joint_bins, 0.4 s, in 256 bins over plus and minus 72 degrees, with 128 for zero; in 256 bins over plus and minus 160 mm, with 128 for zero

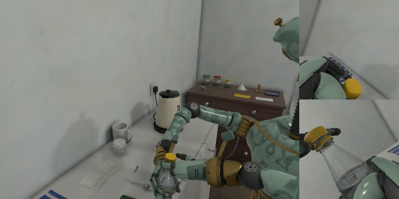R joints 110 31 47 83 -124 38 132, 474 14 134, -30 94 -13, 95 31 4, 19, tips 9 23 100, 14 57 102, 3 53 102. L joints 131 37 62 108 50 19 -28, 477 -14 223, 15 -93 -33, -99 -17 1, 29, tips 13 -11 104, 13 -68 106, 5 -36 62. Torso joints 540. Camera 635 384 552, -23 -91 -34, -97 25 -1

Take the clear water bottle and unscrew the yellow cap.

128 128 128 128 128 128 128 15 128 128 128 128 128 128 128 128 128 140 100 77 85 132 36 136 91 128 128 128 128 128 128 128 128 128 128
